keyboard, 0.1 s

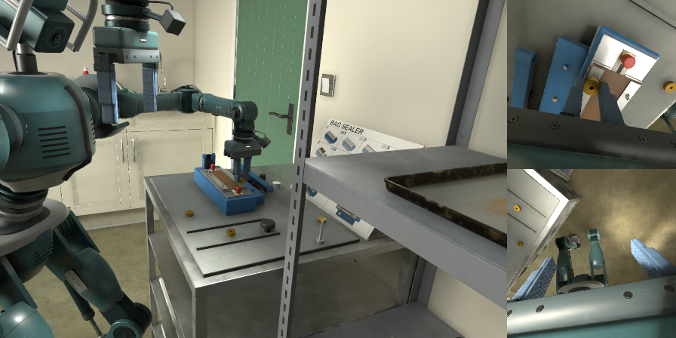R -190 98 568, 0 100 0, -20 0 -98, 110. L -18 376 1047, -1 100 1, -80 0 -60, 22. Base. Camera 481, 2 31 95, 100 -5 0

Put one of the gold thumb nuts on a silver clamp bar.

L> e11 x22
